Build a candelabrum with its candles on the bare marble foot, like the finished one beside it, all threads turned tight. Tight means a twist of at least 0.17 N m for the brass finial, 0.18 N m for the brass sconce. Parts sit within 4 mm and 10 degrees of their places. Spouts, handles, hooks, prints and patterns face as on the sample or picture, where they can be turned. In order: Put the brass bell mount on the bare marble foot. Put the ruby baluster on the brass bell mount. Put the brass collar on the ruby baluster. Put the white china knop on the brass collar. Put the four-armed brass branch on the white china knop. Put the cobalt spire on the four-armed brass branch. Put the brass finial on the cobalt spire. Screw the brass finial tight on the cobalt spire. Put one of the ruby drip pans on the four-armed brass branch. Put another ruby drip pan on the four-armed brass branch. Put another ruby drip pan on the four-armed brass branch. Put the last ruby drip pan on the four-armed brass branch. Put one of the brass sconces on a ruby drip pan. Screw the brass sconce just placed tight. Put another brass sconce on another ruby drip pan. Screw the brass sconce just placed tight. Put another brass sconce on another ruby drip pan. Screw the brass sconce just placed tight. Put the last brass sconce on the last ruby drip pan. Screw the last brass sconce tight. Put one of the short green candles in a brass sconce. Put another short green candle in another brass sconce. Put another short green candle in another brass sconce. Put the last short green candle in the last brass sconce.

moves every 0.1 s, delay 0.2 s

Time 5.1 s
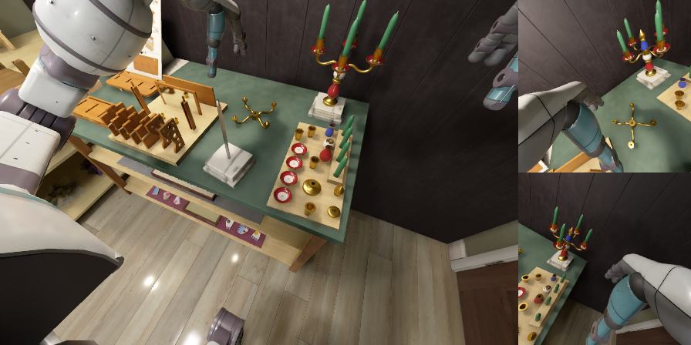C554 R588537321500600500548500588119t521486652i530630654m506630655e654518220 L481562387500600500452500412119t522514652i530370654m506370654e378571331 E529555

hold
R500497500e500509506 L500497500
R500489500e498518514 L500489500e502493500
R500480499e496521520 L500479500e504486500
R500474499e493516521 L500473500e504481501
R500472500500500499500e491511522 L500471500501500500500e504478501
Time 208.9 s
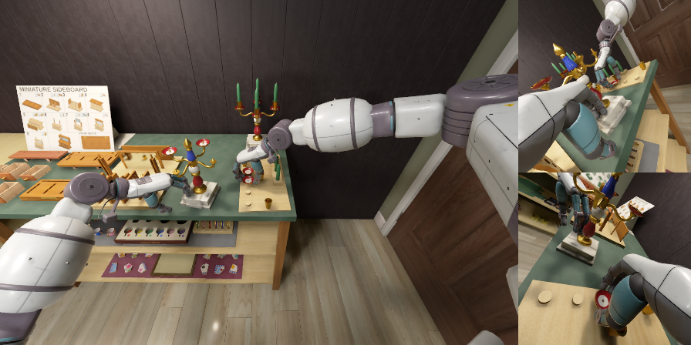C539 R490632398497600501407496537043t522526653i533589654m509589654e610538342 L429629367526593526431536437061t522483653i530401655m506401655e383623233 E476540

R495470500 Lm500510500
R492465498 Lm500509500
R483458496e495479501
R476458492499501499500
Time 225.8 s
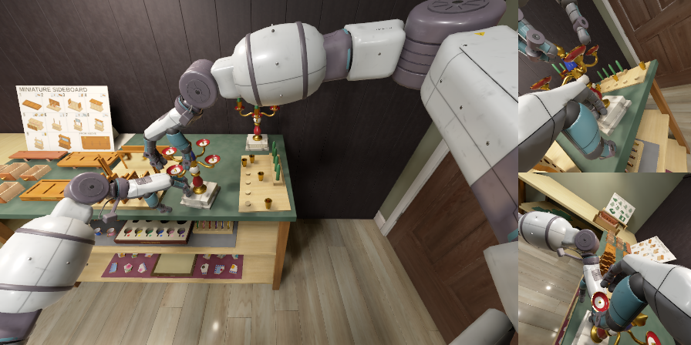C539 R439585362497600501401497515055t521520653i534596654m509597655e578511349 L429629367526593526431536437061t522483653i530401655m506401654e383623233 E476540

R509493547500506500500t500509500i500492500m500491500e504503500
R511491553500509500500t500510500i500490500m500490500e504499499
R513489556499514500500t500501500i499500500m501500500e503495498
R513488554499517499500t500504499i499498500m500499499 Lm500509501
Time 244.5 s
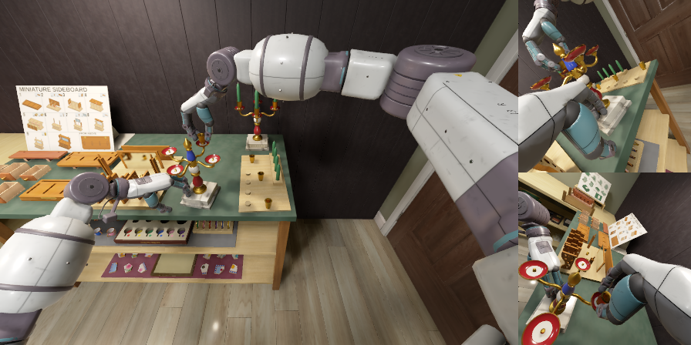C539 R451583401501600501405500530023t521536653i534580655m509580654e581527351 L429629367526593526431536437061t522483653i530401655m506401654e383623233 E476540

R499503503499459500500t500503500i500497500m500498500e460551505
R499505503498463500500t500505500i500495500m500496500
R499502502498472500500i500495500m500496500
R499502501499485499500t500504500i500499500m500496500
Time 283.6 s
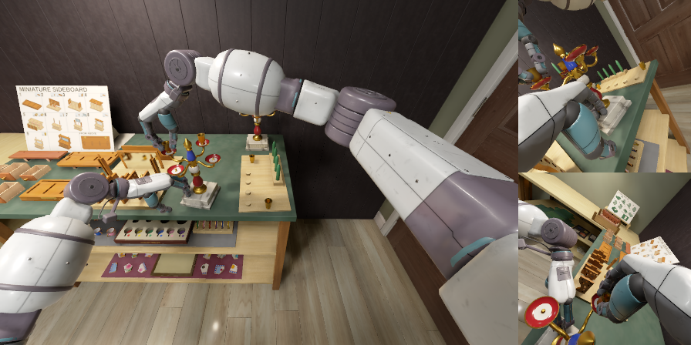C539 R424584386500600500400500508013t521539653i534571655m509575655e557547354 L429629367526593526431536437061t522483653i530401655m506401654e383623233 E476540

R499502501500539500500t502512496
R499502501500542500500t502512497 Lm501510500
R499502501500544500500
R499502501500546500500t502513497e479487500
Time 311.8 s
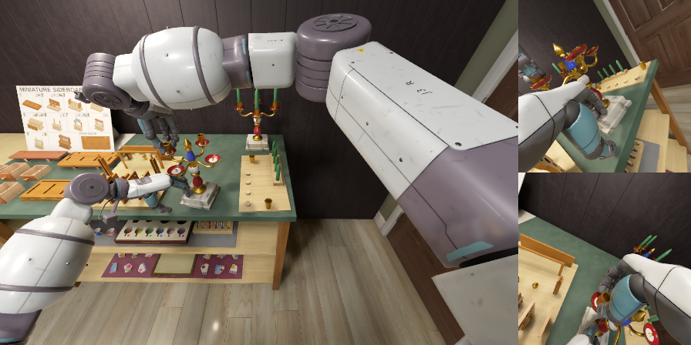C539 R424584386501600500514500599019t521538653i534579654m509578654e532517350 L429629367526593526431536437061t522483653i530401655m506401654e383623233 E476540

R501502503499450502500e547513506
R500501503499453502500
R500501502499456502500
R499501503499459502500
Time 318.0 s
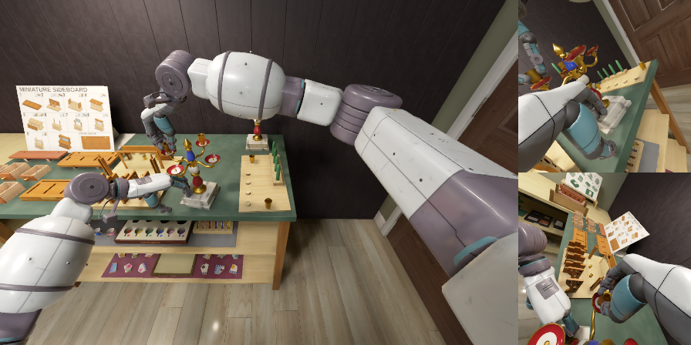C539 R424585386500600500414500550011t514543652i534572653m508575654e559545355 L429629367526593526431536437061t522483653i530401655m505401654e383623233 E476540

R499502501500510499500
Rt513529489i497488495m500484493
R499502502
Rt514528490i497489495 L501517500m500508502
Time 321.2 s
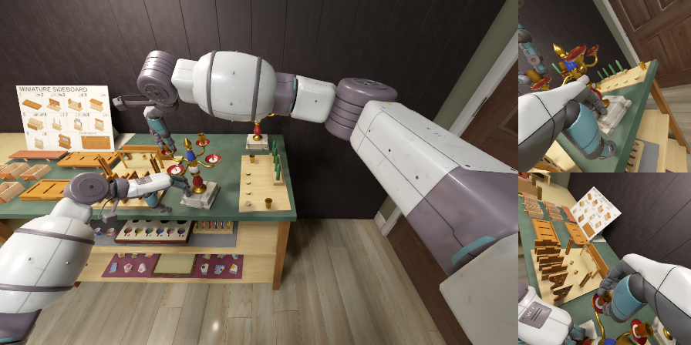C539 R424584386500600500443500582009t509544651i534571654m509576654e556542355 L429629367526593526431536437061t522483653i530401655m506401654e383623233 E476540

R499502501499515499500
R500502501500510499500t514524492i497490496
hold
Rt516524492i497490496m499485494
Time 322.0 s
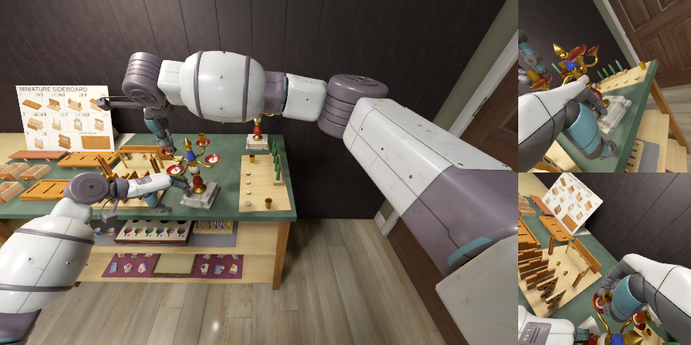C539 R424584386500600501462499592008t508545651i534571654m509577654e550540354 L429629367526593526431536437061t522483653i530401655m506401654e383623233 E476540

hold
hold
R499502502500500500500
Rt518525492
hold
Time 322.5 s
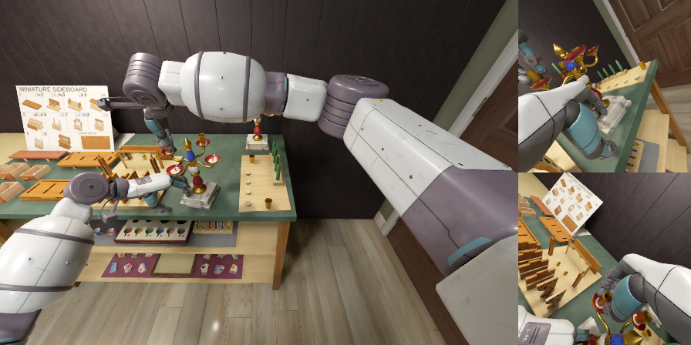C539 R424584386500600501461499592008t509545651i534571654m509577654e551540354 L429629367526593526431536437061t522483653i530401655m506401654e383623233 E476540

hold
R500502502498501499500t514518495i498492497m499489496
R500502501498502499500t504505499i499498499m500497499
R500502501498502499500t500499500i500501500m500501500
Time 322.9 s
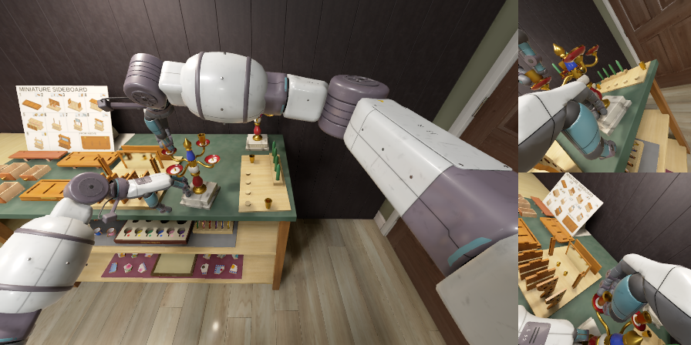C539 R424584386499600502461498592009t509545651i534571654m509577654e551541354 L429629367526593526431536437061t522483653i530401655m506401654e383623233 E476540

hold
Rt501499500i500501500
R500503502t501499500m500500499 Lm500508500
Rt501497500i499503500m500502500
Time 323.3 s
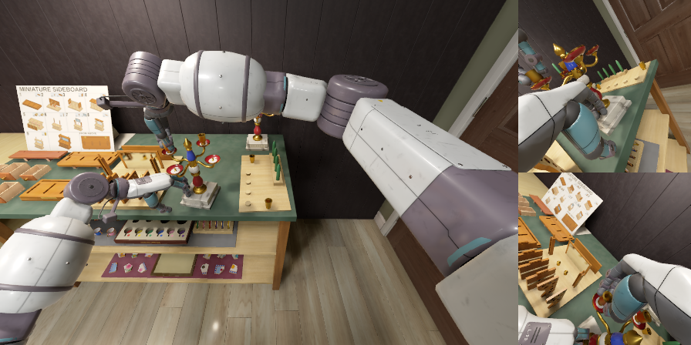C539 R424584386500600500462500592012t508543651i535572654m509580655e550540354 L429629367526593526431536437061t522483653i530401655m506401654e383623233 E476540

Rt500495500i499504500m500503500
Rt500496500i499505500m500503500
Rt500498500i500503499m500501500
Rm500499500 Lm501508501
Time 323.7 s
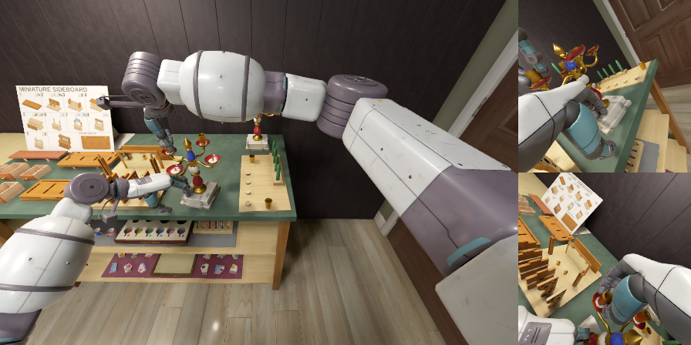C539 R424584386500600500462500593019t509540651i534576654m509582655e550540354 L429629367526593526431536437061t522483653i530401655m506401654e383623233 E476540

Ri500499500m500498500
R499501503m500497500
Rt506499502i500500501
Rt507498502
R500502502500495500500t507499501i500501500
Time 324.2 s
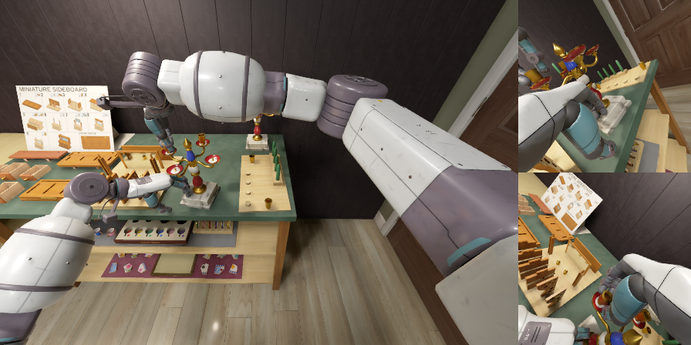C539 R424584386500600500462500593020t509539651i534578654m509581655e550540354 L429629367526593526431536437061t522483653i530401655m506401654e383623233 E476540

R500502502500487500500t506499501 Lm500508502
R500502502500480500500t506504501i499497500m500496500
R500502503500478500500i499496501m500495500
R499502502499482501500t502505500i500496500m500495500e512502500
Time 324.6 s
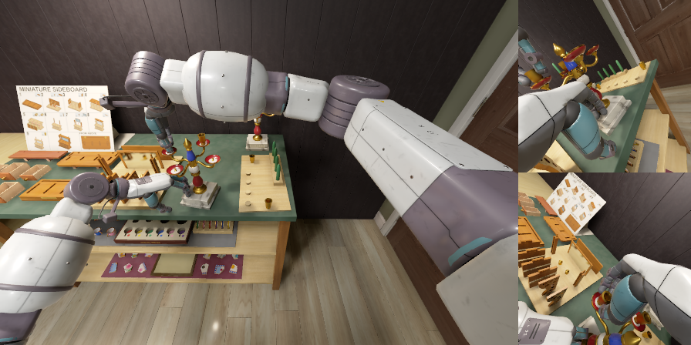C539 R425584386500600500455500589022t517537653i534578654m509580655e552541355 L429629367526593526431536437061t522483653i530401655m506401654e383623233 E476540

R499502502499491501500t501501500i500499500m500499500
Rt501514496i499493497m500494497
R499503502t502527490i498487495m499488494
Rt504536485i497482493m499484492 Lm500508500
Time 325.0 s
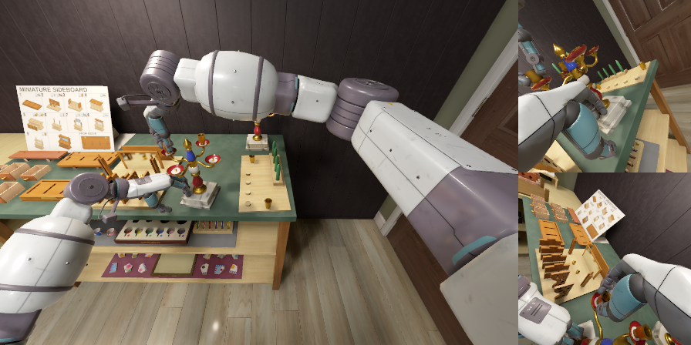C539 R425584386500600500436500576017t521539654i534577655m509577655e556542355 L429629367526593526431536437061t522483653i530401655m506401655e383623233 E476540

R499502502500501500500
R499502503500506500500m499484493
R499502503500511500500
R499502503500515500500 Lm501507501
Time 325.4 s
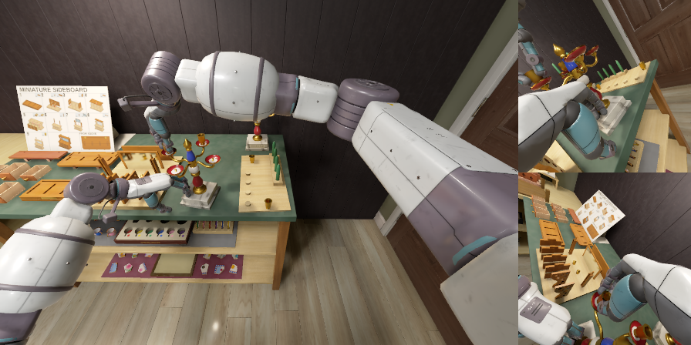C539 R425585386500600500436500577012t521542653i534575654m509575654e556542355 L429629367526593526431536437061t522483653i530401655m505401654e383623233 E476540

R499502502500516499500
R499502502499516499500
R499502502499515499500e487494500
R499502502500512500500t508532487i497485495
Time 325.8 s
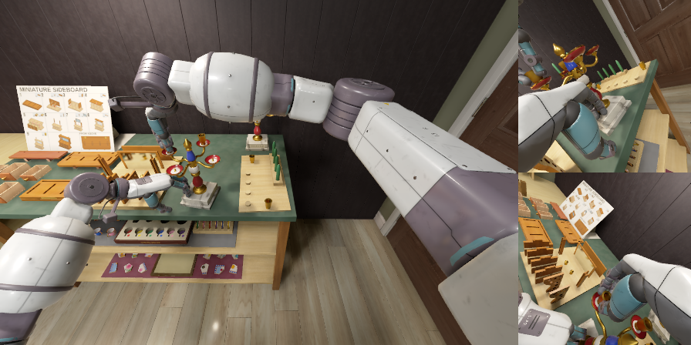C539 R425585387500600500451500587012t519543653i534574654m509576654e553542355 L429629367526593526431536437061t522483653i530401655m506401654e383623233 E476540

R500502502500508499500
R500502502500506499500
R500502502499506499500t510531488i497487495
R500502502499506500500t511530488m499483492
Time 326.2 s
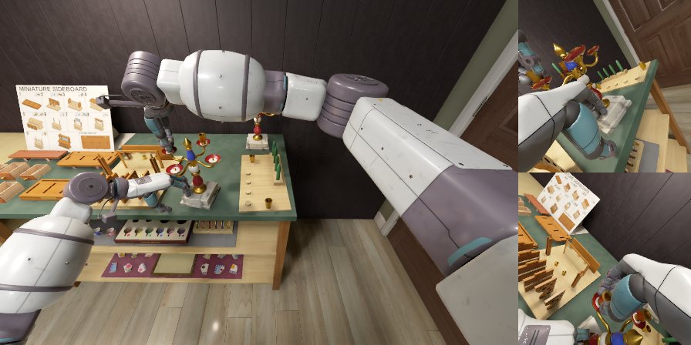C539 R425584386500600500465500594012t516543652i534573654m509577655e550540354 L429629367526593526431536437061t522483653i530401655m506401654e383623233 E476540

R500502502500506500500t511529489
R500502502500506500500
R500502502500506499500t512529489m499484493
R500502502499506499500
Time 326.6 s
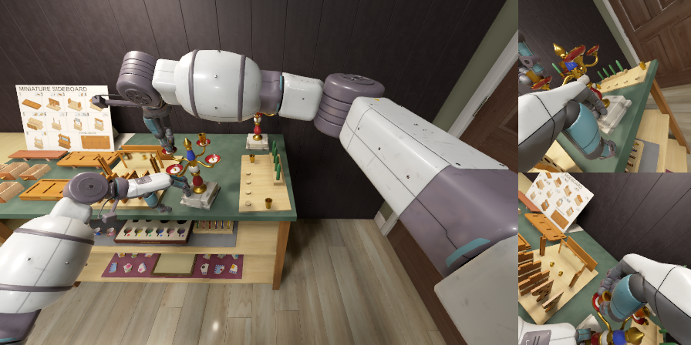C539 R425584387500600500473500596011t516543652i534573654m509577655e548540354 L429629367526593526431536437061t522483653i530401655m506401654e383623233 E476540

R500502502499506500500 Lm500508501
R500502502499505500500
R500502502500499500500
Rt514528489
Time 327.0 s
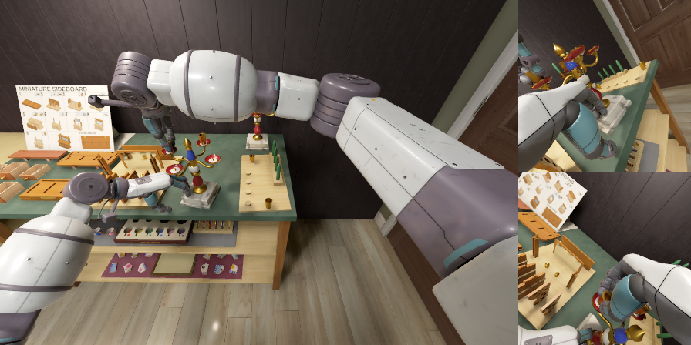C539 R425584387500600500480500598011t516543652i534573654m509577655e546540354 L429629367526593526431536437061t522483653i530401655m506401654e383623233 E476540

hold
hold
hold
Rt511522493i497490497m499487495
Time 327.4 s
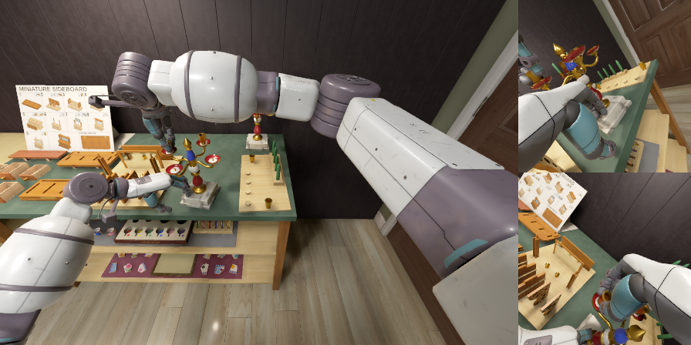C539 R425584387500600500479500598011t517543652i534573654m509577655e546540354 L429629367526593526431536437061t522483653i530401655m506401654e383623233 E476540

R500502503t504508498i499497499m500496498 Lm500509500
Rt500499500i500501500m501500500
R500502503m500501500
Ri500501500
R499501503t501500500m500501500
R499495502t500498500i500502500m500503500
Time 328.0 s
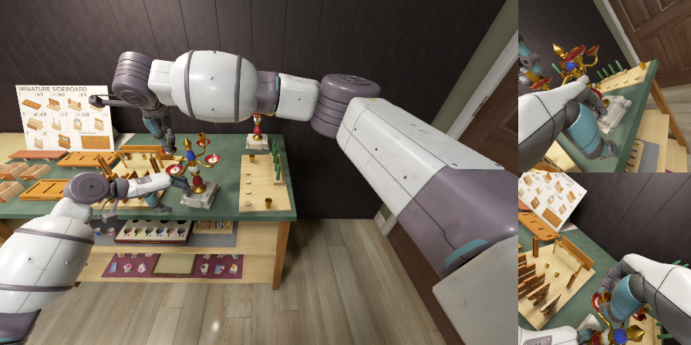C539 R425584387500600500479500598015t516541653i535575654m509578655e546540354 L429629367526593526431536437061t522483653i530401655m506401654e383623233 E476540

R499489502t502492500i499507500m500506500 Lm500508501
R499490502t504491500i499509500m500506500
Rt505491500i499508500m500503500
Rt503497500i499503500m501500500
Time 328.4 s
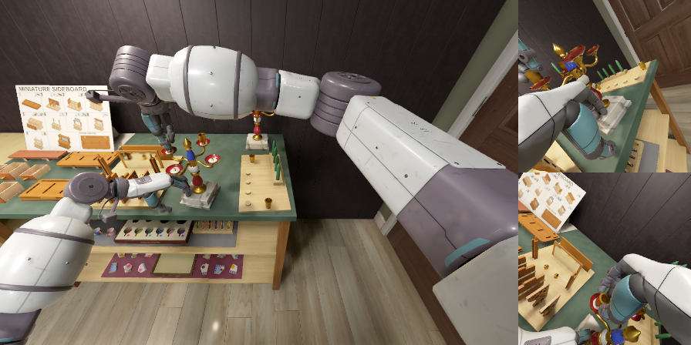C539 R425581387500600500479500598025t517536653i534580655m508583655e546539354 L429629367526593526431536437061t522483653i530401655m505401654e383623233 E476540

R499502502t501501500
Ri500498500 Lm501508501
R503497499
R511489493
R524483488e524489501
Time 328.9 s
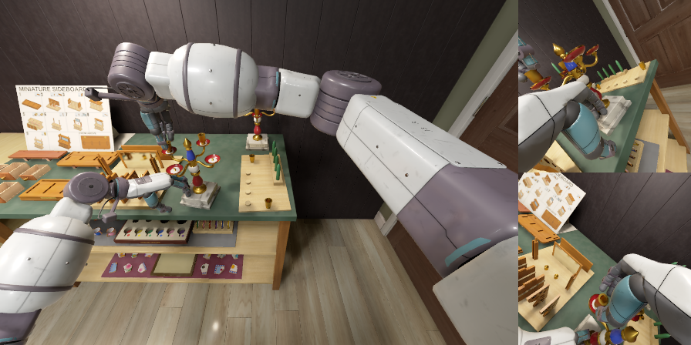C539 R425580387500600500479500598032t521532653i533584655m509584655e546538354 L429629367526593526431536437061t522483653i530401655m505401654e383623233 E476540

R538483486500498500500e539490501
R547484491499496500500e550491499
R552483502499494499500 Lm500509501
R553481512499492499500
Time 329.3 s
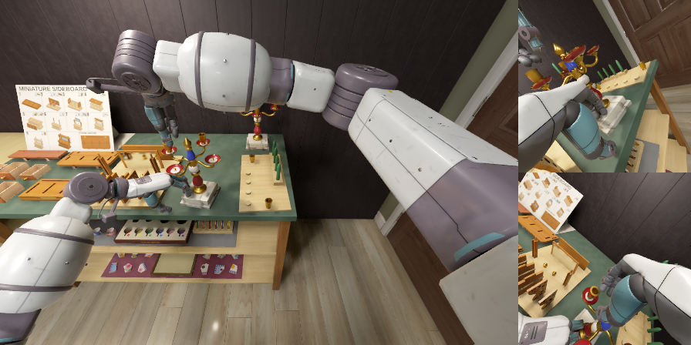C539 R434574382499600501478499598031t521532653i534583655m509584655e555535354 L429628367526593526431536437061t522483653i530401655m506401654e383623233 E476540

R554487515499491499500
R554495513499490500500e559503489 L500517500
R555506506499489500500e561507485
R552521498499490499500e561511482
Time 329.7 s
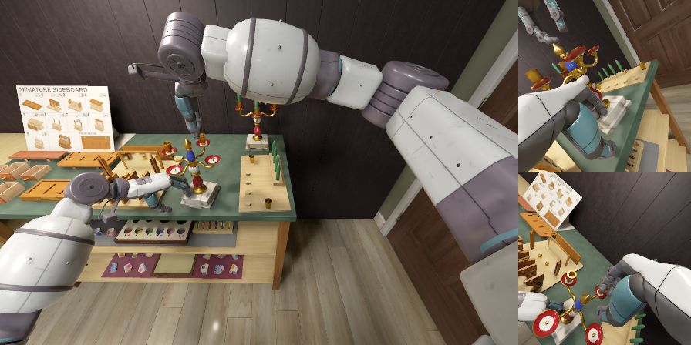C539 R455568384500600501468499595031t521532653i534583655m509584655e577535353 L429629367526593526431536437061t522483653i530401655m506401655e383623233 E476540

R546530492499491500500 L501516501
R538542485498492499500
R532545482499493499500
R528546480499494500500
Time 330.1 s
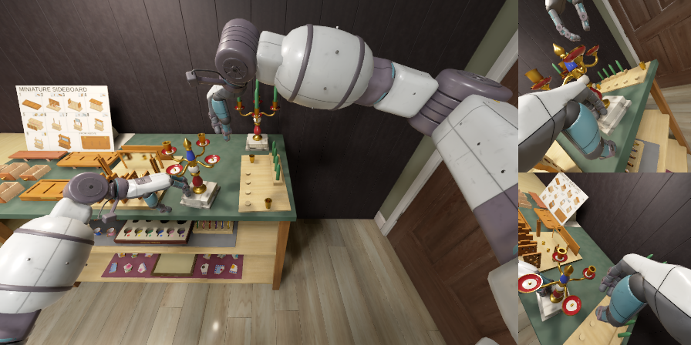C539 R476573383500600501455499589031t521532653i534583655m509584655e601538346 L429629367526593526431536437061t522483653i530401655m506401655e383623233 E476540

R528548480499494500500e537516479
R529548481499495500500e535512478
R530548482499495500500
R531546484499496500500
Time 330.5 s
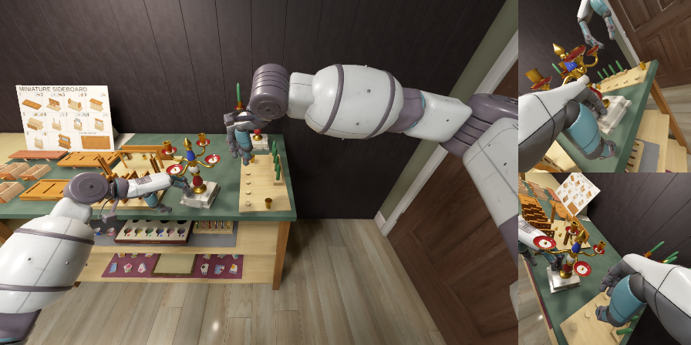C539 R489590375500600500447500585031t521532653i534583655m509584655e617546338 L429629367526593526431537437061t522483653i530401655m506401655e383623233 E476540

R532545486
R530539490499499500500
R526532494
R517521497
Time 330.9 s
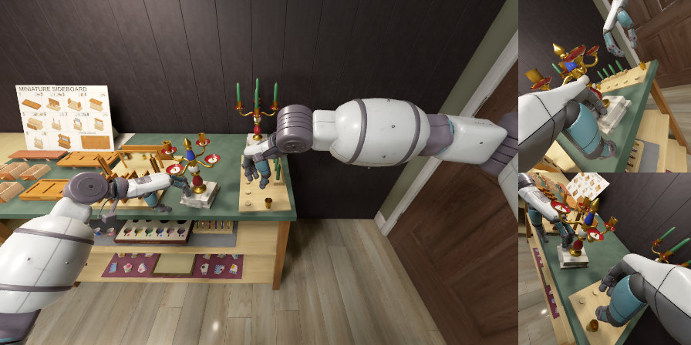C539 R501608367500600500443500582031t521532653i534583655m509584655e631551328 L429628367526593526431536437061t522483653i530401655m506401655e383623233 E476540

R508511500 Lm501508500
R501503502500500499500
hold
hold
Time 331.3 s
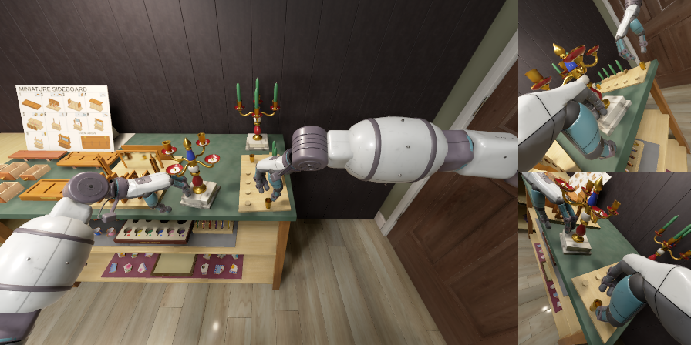C539 R509617365500600500442500582031t521532653i534583655m509584655e638553321 L429629367526593526431536437061t522483653i530401655m506401655e383623233 E476540

R500510503 Lm500508501
R500519504e499501501
R500527503e500506500
R499526503e500507500
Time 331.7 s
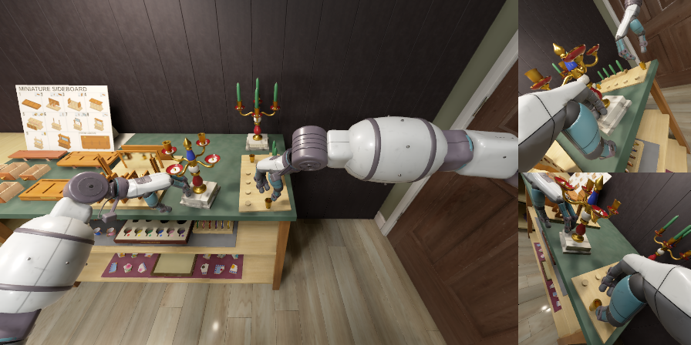C539 R509618365501600500442500582031t521532653i534583655m509584655e638553322 L429629367526593526431536437061t522483653i530401655m506401654e383623233 E476540

R499524502e500508500
R499518502e500506500
R499512502e500504500
hold
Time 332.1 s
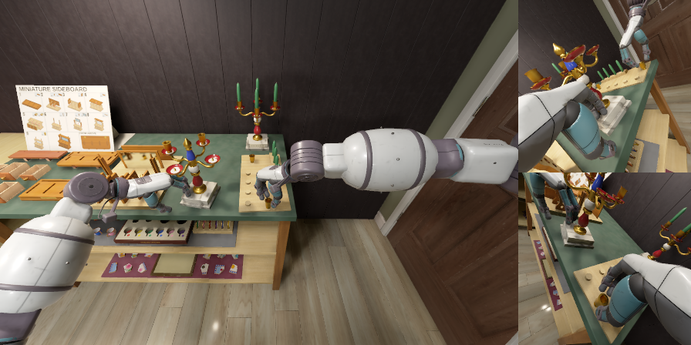C539 R510628365501600500442501582031t521532653i534583655m509584655e637555322 L429629367526593526431536437061t522483653i530401655m506401654e383623233 E476540

R499501502
Ri500498500m500497500
Rt500504500i500495500m500494500 Lm500508501
hold
